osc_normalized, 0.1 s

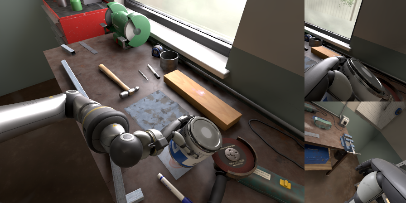R 527 -288 286, 0 0 -100, 100 0 0, 81, tips 13 -10 103, 18 89 104, 3 90 105, -11 90 102, -24 88 86. L 721 408 130, 88 2 -48, -3 -99 -10, 81, tips 10 6 104, 16 -102 95, 2 -102 98, -12 -100 97, -24 -94 81. Camera 658 129 536, -14 70 -70, 98 18 -2

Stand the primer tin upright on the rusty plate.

[0.000, 0.001, 0.000, 0.000, 0.000, 0.000, -1.00, 0.000, 0.000, 0.000, 0.000, 0.000, 0.000, 0.000, 0.000, 0.000, 0.000, 0.000, 0.000, 0.000, 0.000, 0.000, 0.006, 0.016, -0.001, 0.000, 0.000, 0.000, -1.00, 0.000, 0.000, 0.000, 0.000, 0.000, 0.000, 0.000, 0.000, 0.000, 0.000, 0.000, 0.000, 0.000, 0.000, 0.000]
